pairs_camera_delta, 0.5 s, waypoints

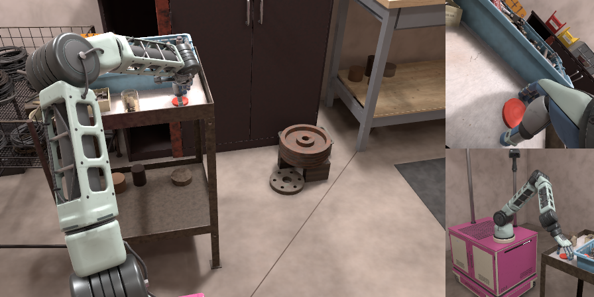R -143 -163 1424, 2 78 62, -19 -61 77, 71, tips 13 -2 104, 18 81 105, 3 81 105, -10 82 102, -24 82 89. Camera 750, -2 -79 -61

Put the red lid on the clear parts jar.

position x=+0 y=+5 z=+5 rotation rx=+0.0 ry=+0.0 rz=+0.0 grip=+1 thumb thumb_x=+0 thumb_y=-1 thumb_z=+1 middle middle_x=+0 middle_y=+0 middle_z=+0 ring ring_x=+0 ring_y=+0 ring_z=+0 little little_x=+0 little_y=+0 little_z=+0
